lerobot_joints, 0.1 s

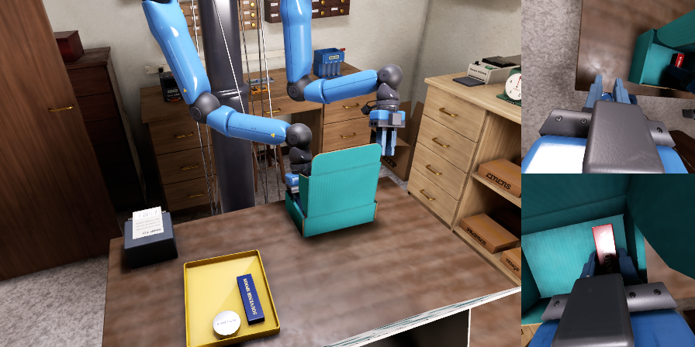R joints -41 12 78 -16 -75 47, 489 60 880, 37 -3 -93, -7 -100 0, 38. L joints 34 -4 116 24 -97 -29, 436 346 989, 41 -22 -89, -6 -98 21, 22. Torso joints 804. Base. Camera 1208 -308 1536, -80 26 -54, 34 94 -5
{"right_j1.pos": -40.8, "right_j2.pos": 12.2, "right_j3.pos": 78.2, "right_j4.pos": -15.8, "right_j5.pos": -75.0, "right_j6.pos": 47.0, "right_grip.pos": 40, "left_j1.pos": 34.0, "left_j2.pos": -4.1, "left_j3.pos": 116.1, "left_j4.pos": 24.3, "left_j5.pos": -97.3, "left_j6.pos": -28.8, "left_grip.pos": 24, "t1.pos": 803.8, "forward.pos": 0.0, "left.pos": 0.0, "turn_left.pos": 0.0}

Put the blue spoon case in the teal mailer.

{"right_j1.pos": -40.8, "right_j2.pos": 12.2, "right_j3.pos": 78.6, "right_j4.pos": -15.8, "right_j5.pos": -75.4, "right_j6.pos": 46.9, "right_grip.pos": 40, "left_j1.pos": 34.0, "left_j2.pos": -4.1, "left_j3.pos": 116.0, "left_j4.pos": 24.3, "left_j5.pos": -97.3, "left_j6.pos": -28.9, "left_grip.pos": 24, "t1.pos": 803.8, "forward.pos": 0.0, "left.pos": -0.1, "turn_left.pos": 0.0}
